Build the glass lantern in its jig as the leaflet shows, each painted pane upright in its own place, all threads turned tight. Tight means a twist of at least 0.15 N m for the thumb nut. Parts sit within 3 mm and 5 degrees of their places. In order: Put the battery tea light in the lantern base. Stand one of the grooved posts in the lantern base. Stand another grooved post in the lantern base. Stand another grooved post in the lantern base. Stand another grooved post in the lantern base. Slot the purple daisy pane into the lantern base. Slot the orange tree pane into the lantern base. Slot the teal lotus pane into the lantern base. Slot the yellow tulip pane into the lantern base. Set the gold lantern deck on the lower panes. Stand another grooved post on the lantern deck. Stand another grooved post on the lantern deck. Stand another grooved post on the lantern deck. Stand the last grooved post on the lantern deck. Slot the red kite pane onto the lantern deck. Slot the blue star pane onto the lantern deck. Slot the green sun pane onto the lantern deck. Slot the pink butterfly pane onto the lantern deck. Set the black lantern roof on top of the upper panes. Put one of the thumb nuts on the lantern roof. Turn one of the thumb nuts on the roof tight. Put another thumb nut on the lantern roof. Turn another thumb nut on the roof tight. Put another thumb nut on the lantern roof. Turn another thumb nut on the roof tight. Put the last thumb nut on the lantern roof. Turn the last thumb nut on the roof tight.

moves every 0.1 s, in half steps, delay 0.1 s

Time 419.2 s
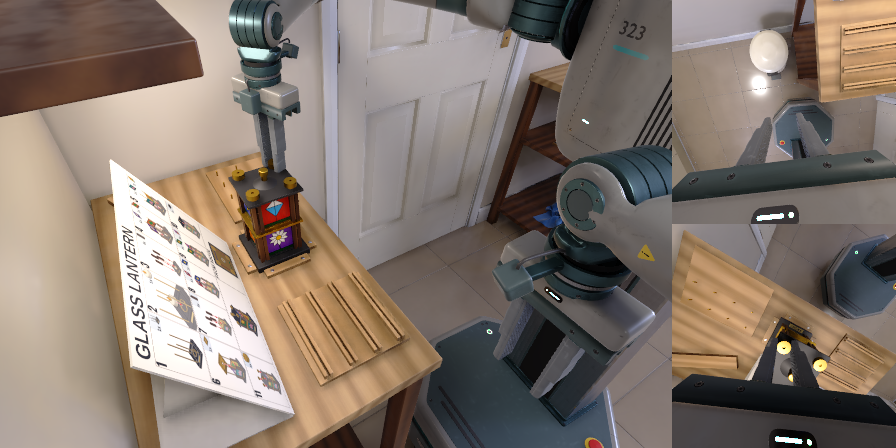C541 R469613423500600500564500423023e504537500 L556615312500600500450501586046e589543235

R502498498500642500500
R502498498500642500500e496498496 Le500504500
R502498498500642500500
R502498498500642500500
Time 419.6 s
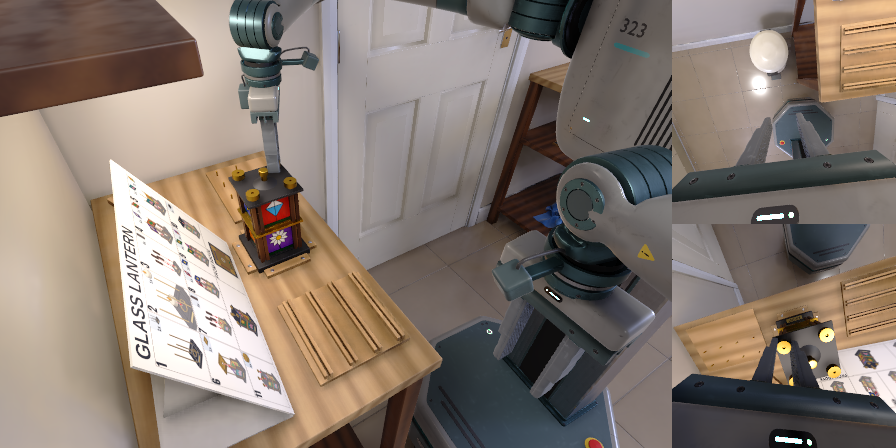C541 R469613423500600500488500401023e504536500 L556615312500600500450501586046e589544235

R502498498500642500500
R502498498500644500500e498498498
R502498498500644500500
R502498498500644500500
